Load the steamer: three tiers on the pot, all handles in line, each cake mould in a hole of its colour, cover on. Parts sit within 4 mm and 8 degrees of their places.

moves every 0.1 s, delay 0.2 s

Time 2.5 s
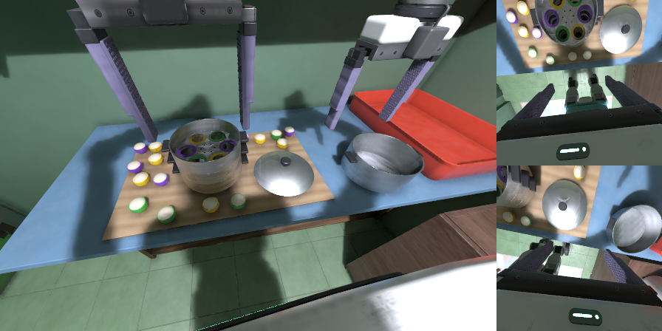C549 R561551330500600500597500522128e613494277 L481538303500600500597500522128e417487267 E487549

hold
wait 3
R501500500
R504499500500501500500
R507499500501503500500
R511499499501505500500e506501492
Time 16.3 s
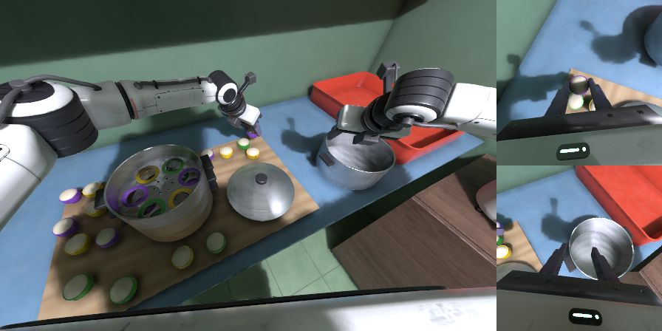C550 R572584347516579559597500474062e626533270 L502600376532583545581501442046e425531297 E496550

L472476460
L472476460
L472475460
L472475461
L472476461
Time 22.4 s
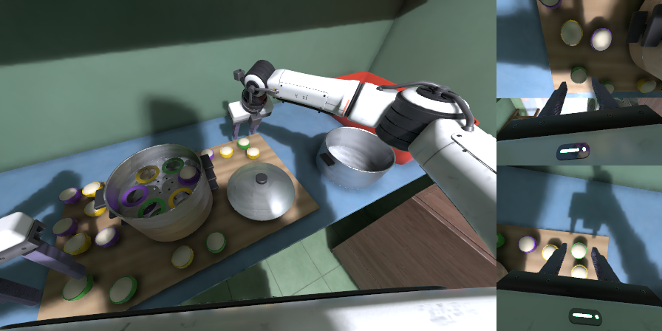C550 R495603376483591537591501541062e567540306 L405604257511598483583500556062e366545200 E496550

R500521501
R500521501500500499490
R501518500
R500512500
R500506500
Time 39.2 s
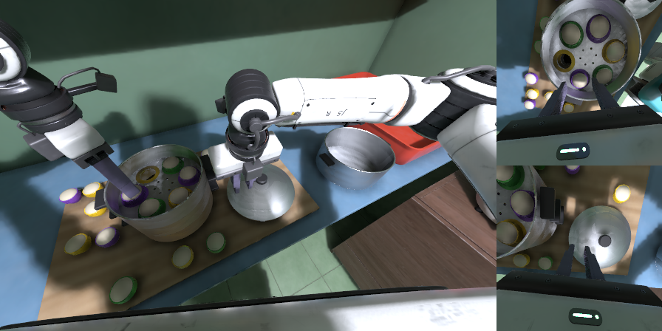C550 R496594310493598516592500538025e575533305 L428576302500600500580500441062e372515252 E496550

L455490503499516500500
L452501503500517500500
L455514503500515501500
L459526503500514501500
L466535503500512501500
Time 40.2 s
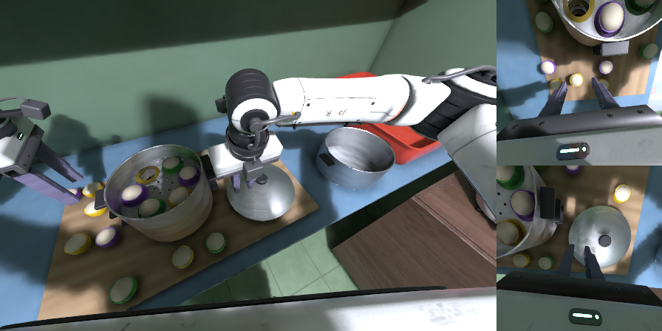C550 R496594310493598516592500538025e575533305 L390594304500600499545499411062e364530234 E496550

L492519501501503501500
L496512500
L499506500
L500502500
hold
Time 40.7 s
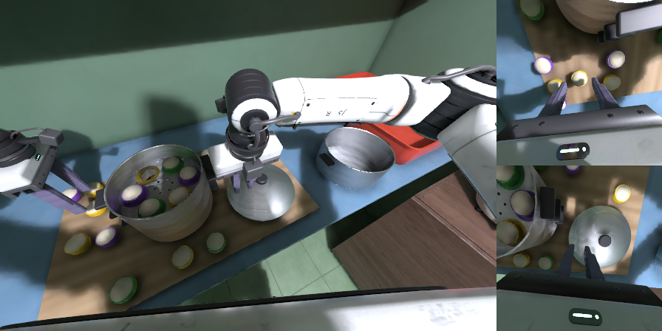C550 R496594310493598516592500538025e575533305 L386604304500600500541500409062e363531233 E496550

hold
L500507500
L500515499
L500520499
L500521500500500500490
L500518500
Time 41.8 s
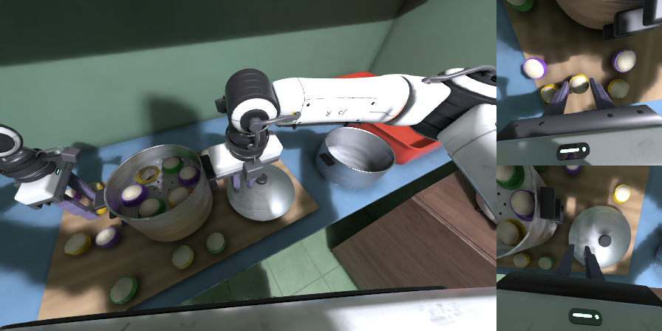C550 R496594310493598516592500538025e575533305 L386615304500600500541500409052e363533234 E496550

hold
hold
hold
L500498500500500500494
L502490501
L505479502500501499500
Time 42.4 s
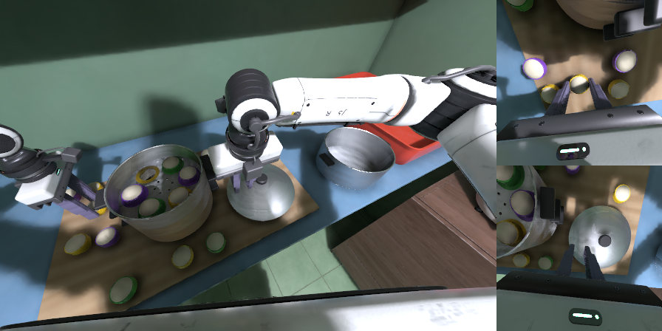C550 R496594310493598516592500538025e575533305 L386615304500600500541500409047e363533234 E496550

L511467503500504500500
L518458506500507500500
L523455507500508500500e504484513
L526455508500508500500e505483516
L527454508500509500500e507482519
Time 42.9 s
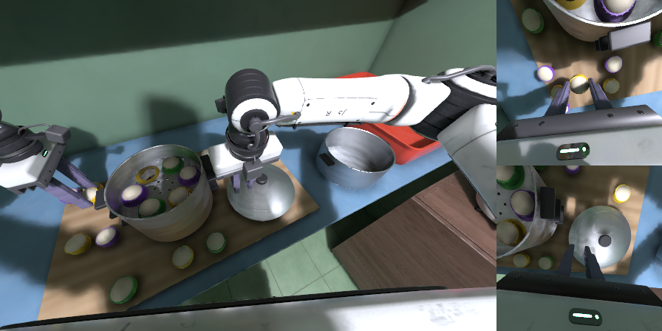C550 R496594310493598516592500538025e575533305 L394596307500600501532500405047e364528237 E496550

L528456508499510500500
L529457510499510500500
L532462511500511499500
L539475512500513499500
L544488514500515500500
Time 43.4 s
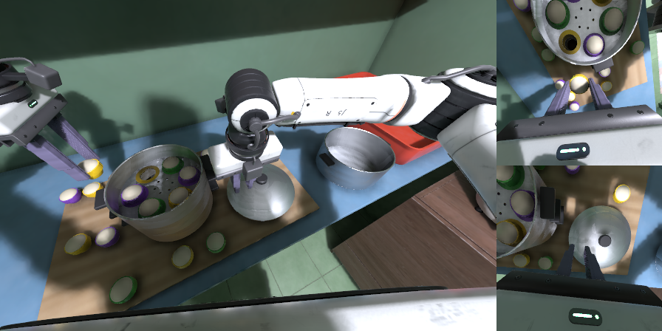C550 R496594310493598516592500538025e575533305 L410572312500600500514500401047e370518249 E496550

L541497513500514500500
L533501511500511499500e515491520
L521505506500507499500
L512505503501504500500
L505504502
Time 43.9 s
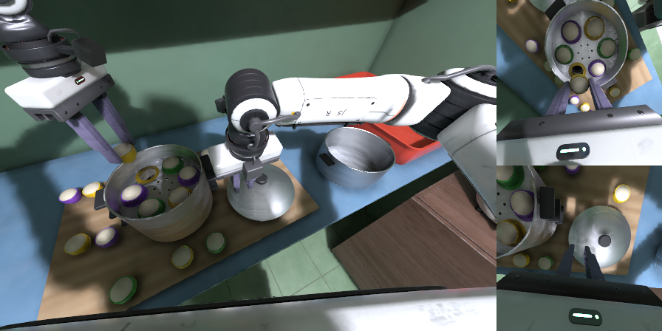C550 R496594310493598516592500538025e575533305 L429570318500600499491499400047e379512263 E496550

hold
L500500500500500499500
hold
L500501500
L500511500
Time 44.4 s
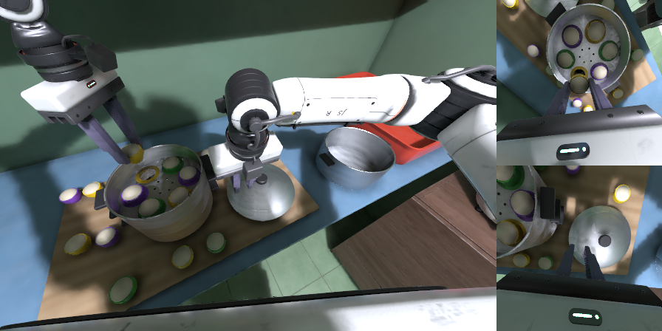C550 R496594310493598516592500538025e575533305 L430571318500600500490500401047e379513263 E496550

L500523499
L499532499
L500535500
L500529500
L500520500500500500510e500503501
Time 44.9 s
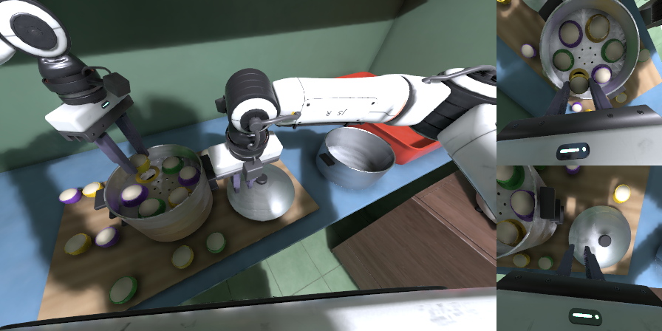C550 R496594310493598516592500538025e575533305 L430584318500600500490500401047e378518264 E496550

L500510500
hold
hold
hold
hold
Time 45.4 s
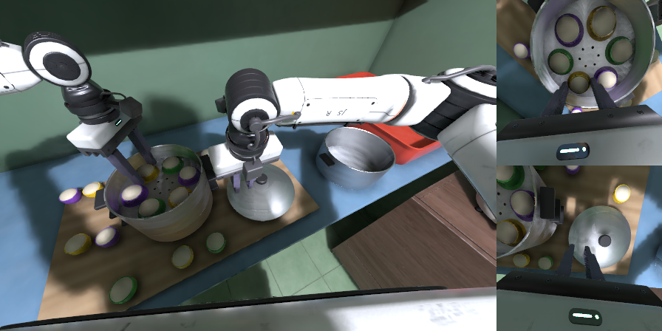C550 R496594310493598516592500538025e575533305 L430590318500600500490500401057e378519264 E496550

R500499500500501500500 L500498500
R498497500500502500500 L500490500
R495494500500503500500 L500480500500500500505
R492490499500504500500 L500467500
R490488499500505500500 L498459500
R488485499500506500500 L488459500
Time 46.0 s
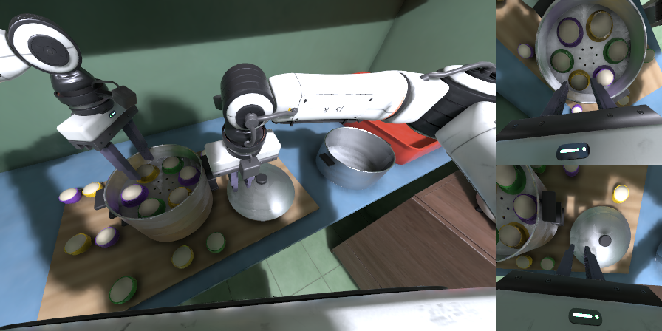C550 R494592310494598516594500534025e572531306 L430581318500600500490500401057e378516264 E496550

R486482499501507500500 L476467501
R484480498501508500500 L463485501e490499484
R483480498501509500500 L455502501e487505481
R482481499501509500500 L453516502
R482483499500509501500 L455523502
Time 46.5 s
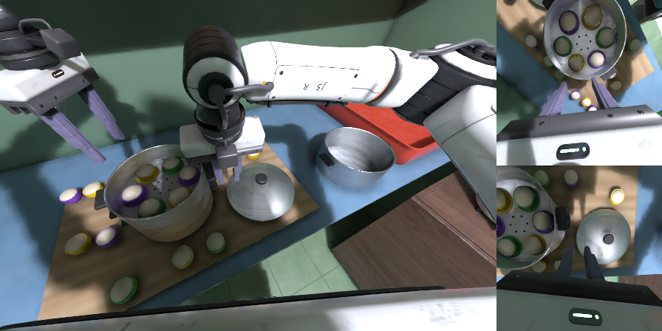C550 R486582309497598518598500520025e562525306 L415568318501600500490500401062e374515257 E496550

R483486499500509501500 L458528502
R484488499501508500500 L461531502
R486492499501507500500 L462532501
R487495499501507500500 L462532501
R489498499501506500500 L464532502
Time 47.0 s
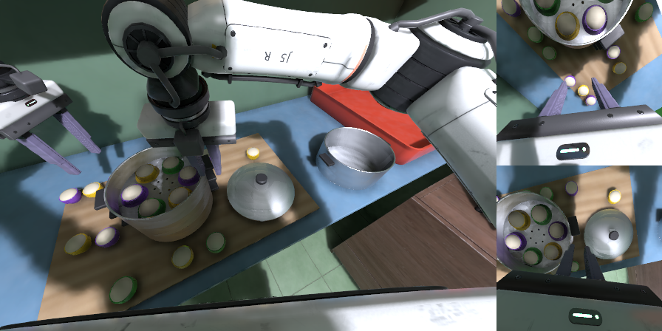C550 R477574308499598520600500504025e551520305 L392584319501600500489500401062e368524248 E496550

R490499499501505500500 L466531501e497506494
R492500500500504500500 L473529501
R494500500500503500500 L482525501
R497501500 L490520500
R498501500500501501500 L495513500
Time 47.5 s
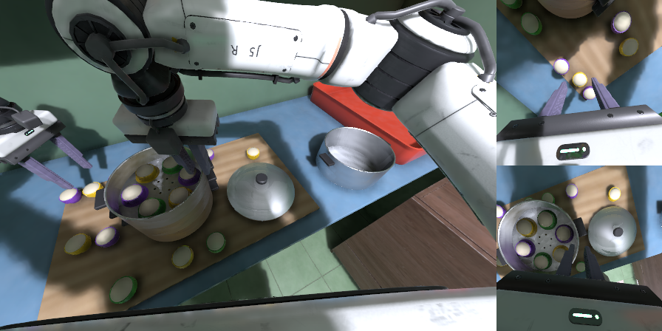C550 R472574308502598520600499495025e544518303 L376600320501600500489500401062e367528246 E496550

R499501500500501501500 L499506500
hold
hold
hold
R500510501
R501520501
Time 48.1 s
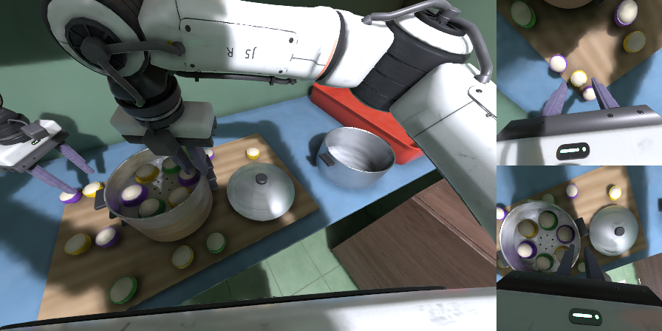C550 R471574308501598520600500493025e544519303 L374604320500600500489500401062e366529245 E496550

R501527501
R500529501500500500491
R499524500
R500516499
R500508499
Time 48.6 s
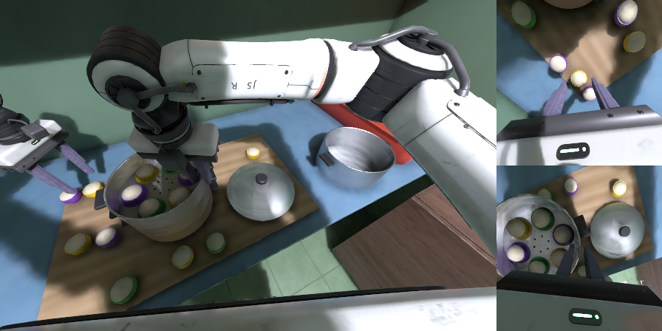C550 R472586309501598520600500493025e545525305 L374604320500600500489500401062e366529245 E496550

hold
R500500500
R500500500500500500484
hold
hold
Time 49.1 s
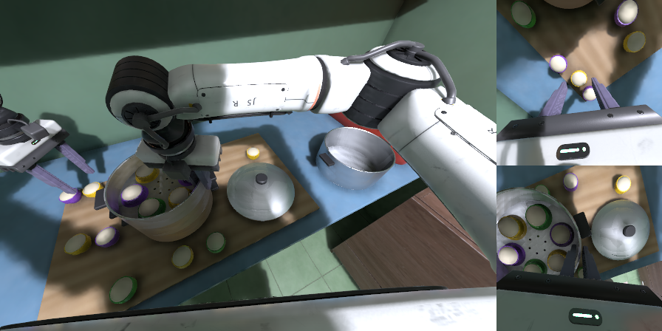C550 R471589308501598520600500493006e545526305 L374604320500600500490500401062e366529245 E496550

hold
R500499500
R500492500
R502483501
R510476503
R522474506
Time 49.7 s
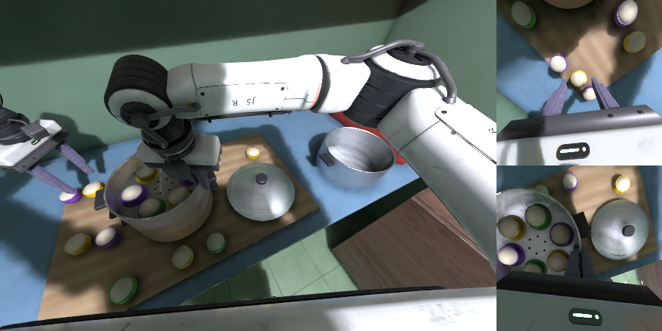C550 R472587308503598520600499493005e544524304 L374604320500600500489500401062e367529245 E496550

R536481511
R546491513500501502500
R551497514
R552499514500502501500
R551499514 L500500500
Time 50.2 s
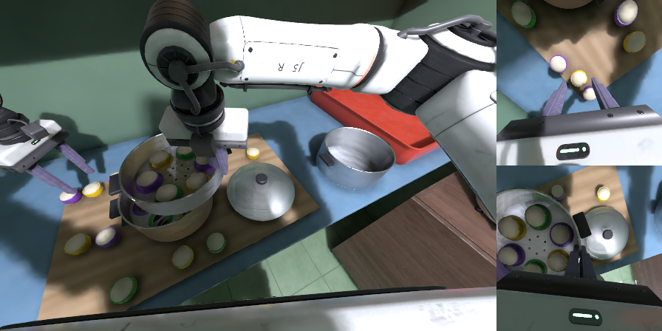C550 R490579313501598521600500493005e566522305 L374604320500600500489500401062e367529245 E496550

R551499514
R551500514500501500500
R551500514
R551500514501502501500
R551500514
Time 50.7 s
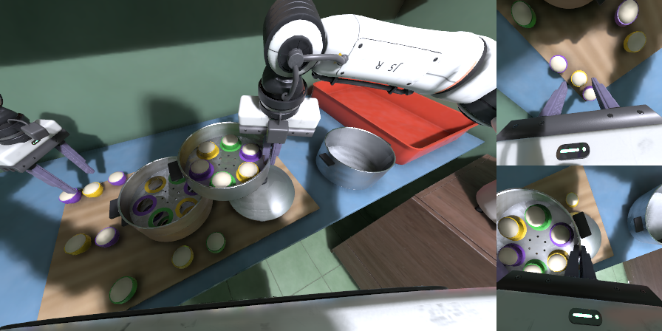C550 R519579321503598520600499491005e593525299 L374604320500600500489500401062e366529245 E496550

R551501514
R551501514500501501500
R551501514
R551501514500502501500
R550501514
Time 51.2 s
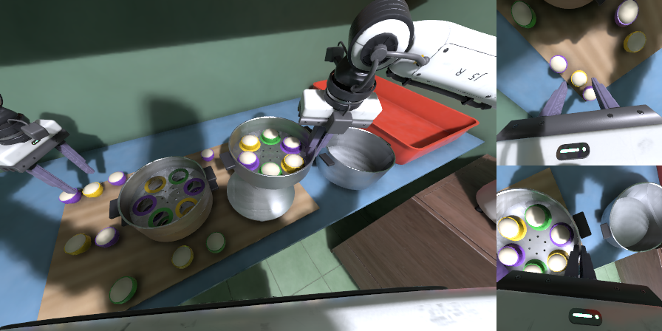C550 R548580329503598520599500490005e615530284 L374604320500600500489500401062e366529245 E496550

R550501514e523501471
R551501514501501501500
R551500514501502501500
R551501514
R551501514501501501500
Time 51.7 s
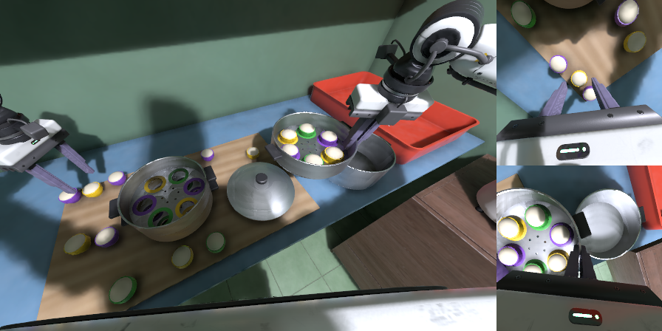C550 R576581337503598520599499488005e626531270 L374603320500600500489500401062e366529245 E496550

R550501514
R550501514501502501500
R547501513
R541502511
R533504509
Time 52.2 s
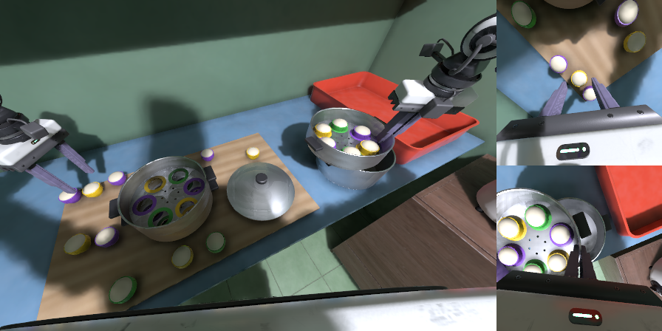C550 R605583344503598520599500486005e630533263 L374603320500600500489500401062e366529245 E496550

R525507507501501501500
R514508504
R506507502
hold
hold
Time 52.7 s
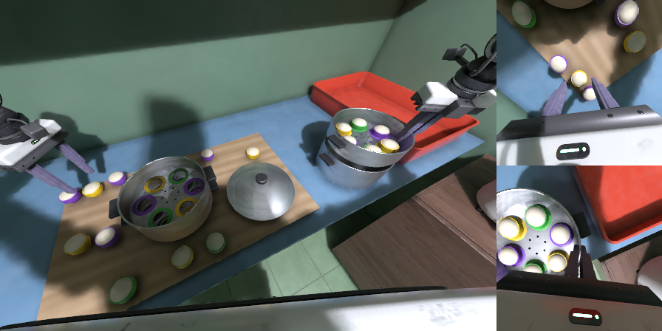C550 R619587348504598520599499485005e630534262 L374603320500600500490500401062e366529245 E496550

R499498500
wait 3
R498498500
R498498500500500503500
hold
hold
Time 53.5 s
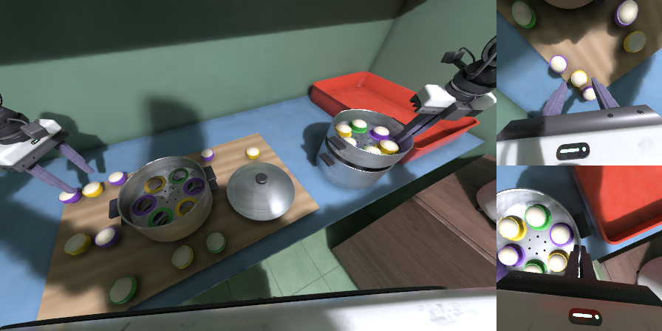C550 R620588349504598520599499485005e630534262 L374603320500600500489500401062e366529245 E496550

R499499499501500501500
hold
R499498500 L500504499
L500511499
R499498500 L500518499
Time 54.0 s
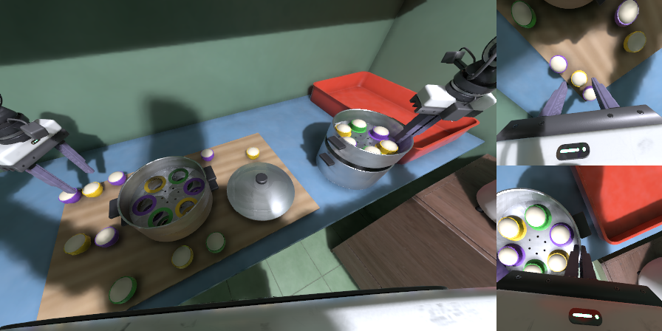C550 R620588348503598521599500485005e630534262 L374604320500600500489500401062e366529245 E496550

L500522500
L500520500500500500490
L500515500
L500509500
hold
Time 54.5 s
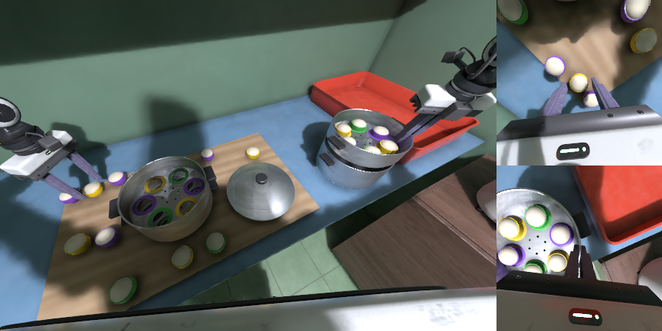C550 R620588349503598521599500485005e630534262 L375613320500600499489500401062e367532247 E496550

hold
L499499500500500500490
hold
L500498500
R500501500 L501490499
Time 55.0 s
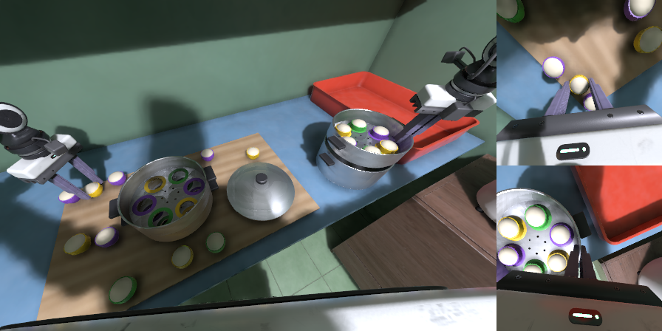C550 R620588349503598521599500485005e630534262 L374615320500600500489500401047e367532247 E496550

R500505500 L504480499500500500494
R500507499 L514471500e500491498
R500506499 L525466499e501489501
R500505500 L535467498500500500500e502489503
R499505500 L541471499e504489508
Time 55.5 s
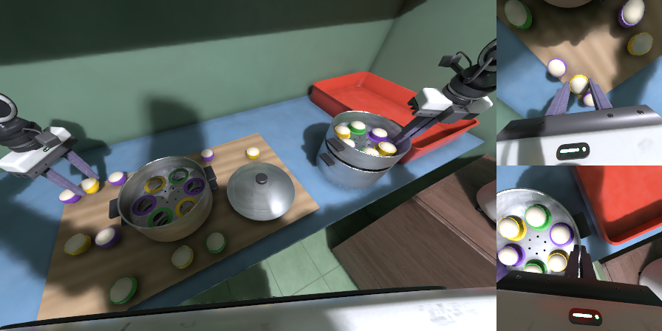C550 R620591349503598521599500485005e631535261 L379605320500600500489500401046e367529246 E496550

R499504500 L543472499e506489512
R499503500 L544473498e507487513
R499502500 L544475498
R499501499 L545478498
L546483498
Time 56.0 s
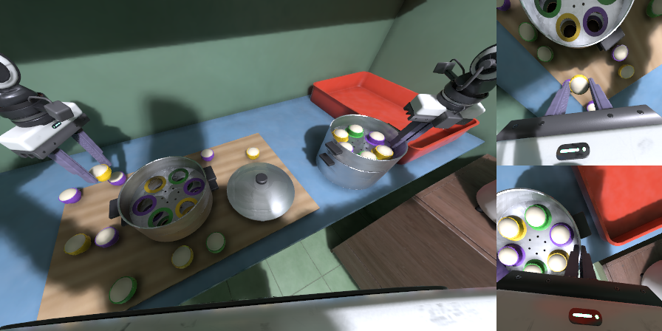C550 R620594349503598521599500485005e631536261 L402589319500600500490500401046e370522252 E496550

L545488499
L540494499
L532499499
L521503499e508495510
L512505499
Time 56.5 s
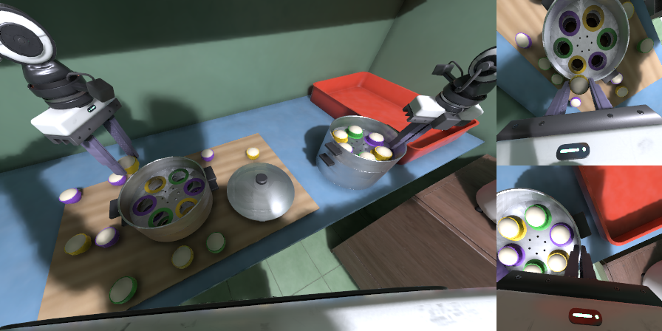C550 R620594349503598520599500485005e631536261 L426582318500600500490500401046e377518262 E496550

L505503499
hold
R500499500
hold
L500501500
L500511500
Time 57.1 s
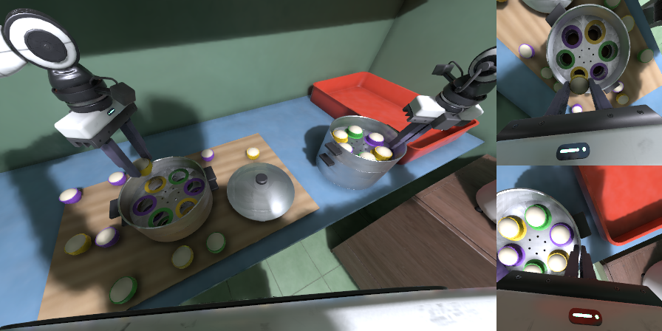C550 R620594349503598520599500485005e631536261 L430584318500600500490500401046e378517264 E496550

L501523500
L500532499
L500535499
L500529500
R499500501501501500515 L500519500500500500510e501503502
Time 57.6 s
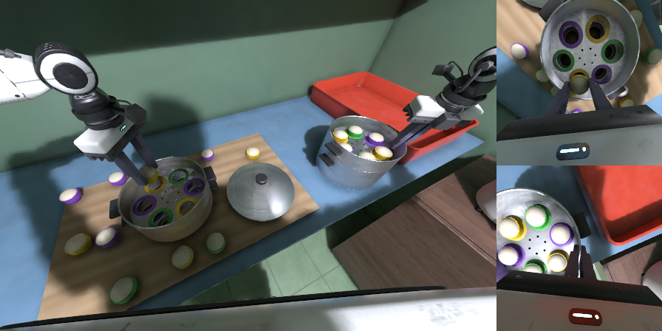C550 R620594349503598520599500485005e631536261 L431597318500600500489500401046e377523265 E496550

L500509500e501499501
R500500500501500500500
R500500500
hold
hold
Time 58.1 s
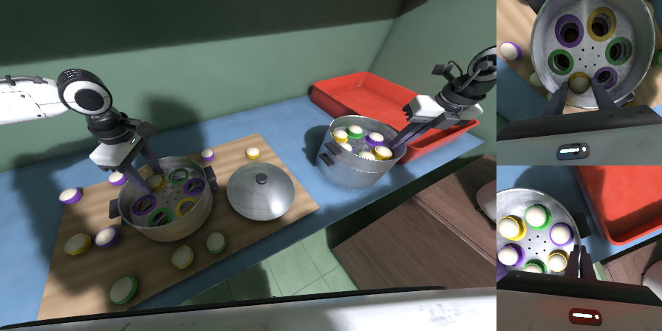C550 R620594349503598520599500485020e631536262 L431602318500600500489500401056e378523266 E496550

R501499500 L500499500
R500492500 L500495500
R500482500 L500489500
R500471500e498491503 L500483499
R498464500500500500540e497488505 L500478499
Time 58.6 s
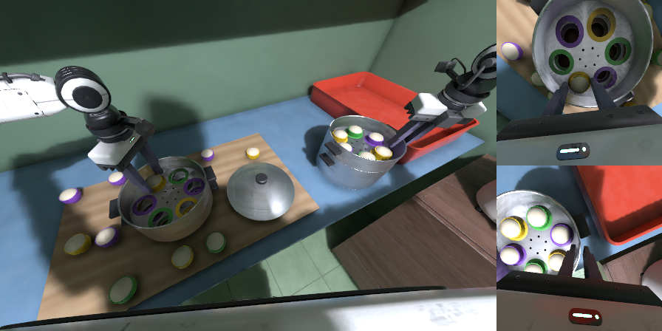C550 R620590349503598521599500485020e631535262 L431599318500600500489500401056e378523265 E496550

R486464501500498500540 L500473496500500499500
R473471503499496500540 L500472491500501498505
R460484505499494500540 L500478481499503495500
R452498506500493500540 L500486473498505493500
R448505505500493500519 L500492468498505492500
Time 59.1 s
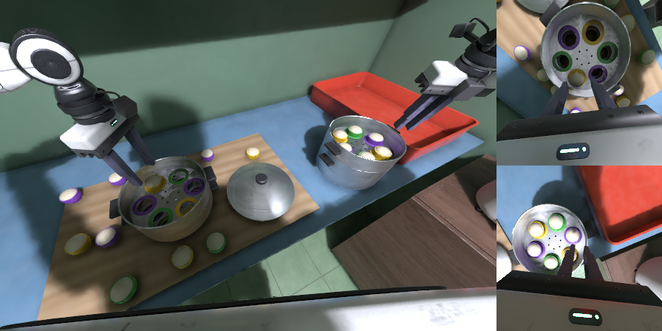C550 R609575350502598521600500490043e628530267 L431586313504600500487500401061e375520260 E496550

R448506505500493500500 L500496466498505491500
R448506506500493500500 L500499466498506491500
R448506506500492500500 L500500465498506491500
R449505506500492500500e482496521 L501500466497506491500
R449505505500493501500 L501500466497506491500
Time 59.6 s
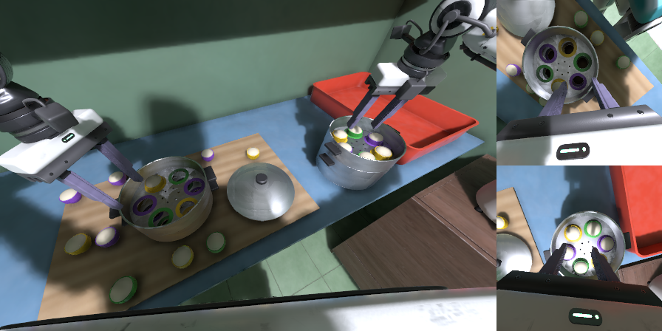C550 R580578353500598521600499504062e620531279 L431584295520598496477501403061e366526243 E496550

R449507506500493501500 L500500465497505491500
R449510505500493501500 L500502465496505491500
R450512505500493500500 L500506466496506491500
R451515506500492500500 L500510468496506492500
R452518506500493501500 L500515470496505493500
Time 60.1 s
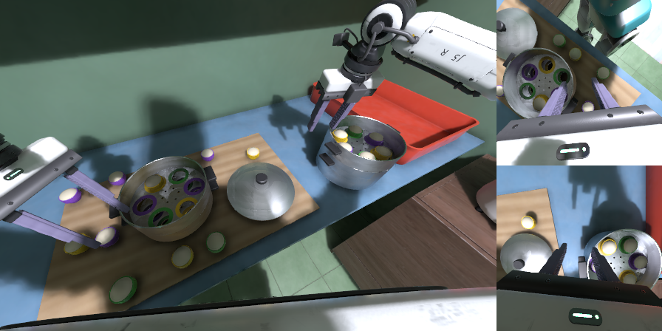C550 R551582356497598520598500518062e606530291 L431585276536592488467501406061e362533224 E496550

R453521505500493501500 L500519472497504493500
R453522505501493500500 L500521476498503494500
R453522505501493500500 L500522480498503495500
R454521505500494501500 L500520484498503496500e503506486
R456521505500494501500 L500517486498503497500e503506491
